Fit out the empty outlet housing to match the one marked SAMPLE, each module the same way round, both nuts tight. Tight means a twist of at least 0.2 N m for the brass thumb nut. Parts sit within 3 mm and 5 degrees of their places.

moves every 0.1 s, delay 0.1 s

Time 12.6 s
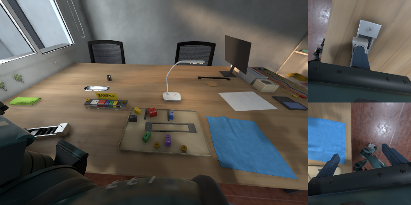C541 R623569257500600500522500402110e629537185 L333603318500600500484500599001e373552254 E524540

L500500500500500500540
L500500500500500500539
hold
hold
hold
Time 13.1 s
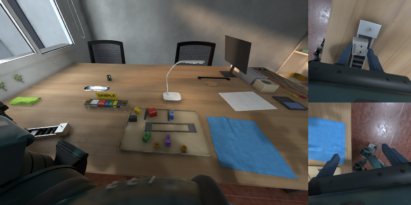C541 R623569257500600500522500402110e629537185 L333603318500600500484500599046e373552254 E524540

hold
hold
hold
L503507501500496500500
L507516502500492500500
L506520502500493500500
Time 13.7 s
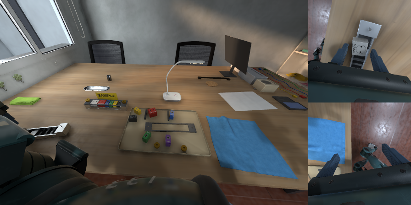C541 R623569257500600500522500402110e629537185 L334604318500600500483500598058e373552254 E524540

L502519501500497500460
L500512500501500500460
L500505500501500500460
L500501500500500500460
L500500500500500500490
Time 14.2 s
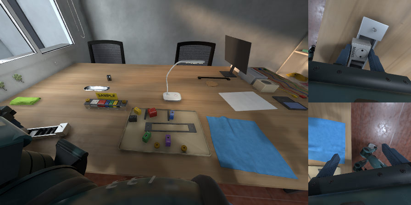C541 R623568257500600500522500402110e629537185 L335611319500600501477500597045e373553254 E524540

L500500500500500500490
L500500500500500500490
hold
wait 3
L500492500
L500485501500502500500
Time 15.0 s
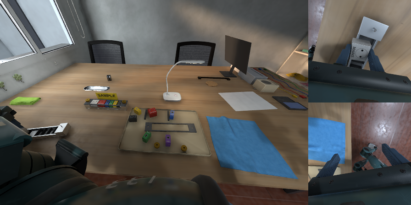C541 R623569257500600500522500402110e629537185 L335611319500600500477500597044e373553254 E524540

L497483503500506500500e500497504
L493486505500508500500e500498509
L490491507500506500500
L491496506
L495499504
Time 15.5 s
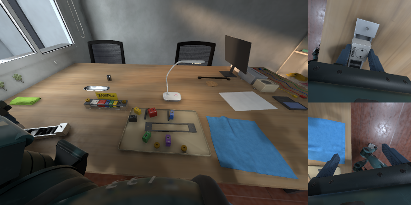C541 R623568257500600500522500402110e629537185 L333604321500600500485500599044e373551257 E524540

L498500502
hold
hold
L500507500
L500514499
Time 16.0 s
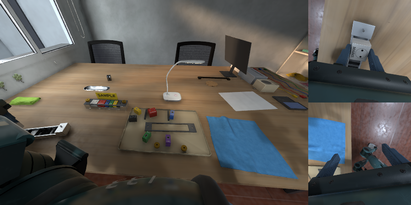C541 R623568257500600500522500402110e629537185 L331604322500600500486500599044e373551259 E524540

L500516499
L500514500
L500512500
L500513500
L500512500
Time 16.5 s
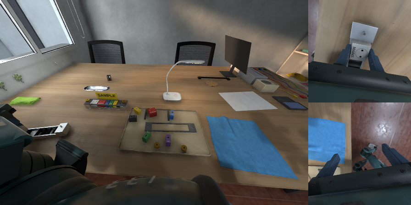C541 R623568257500600500522500402110e629537185 L331611322500600500486500599044e373552259 E524540

L500511500
L500507500
hold
hold
L500503500499500500510
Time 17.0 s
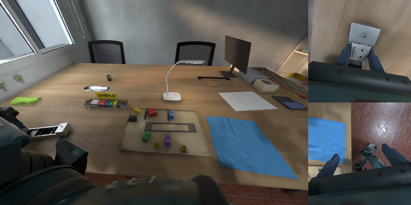C541 R623568257500600500522500402110e629537186 L331615322500600501485499599044e373553260 E524540

hold
hold
hold
L500498500500501500504
L500486500e500501498
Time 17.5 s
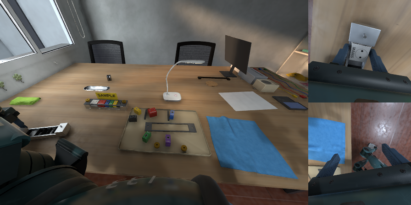C541 R623568257500600500522500402110e629537185 L331616322500600500486500599058e373553260 E524540

L503473500500500500500
L518465504
L536464508
L554474512500499500500e500502487
L564488514500498500500e500504492
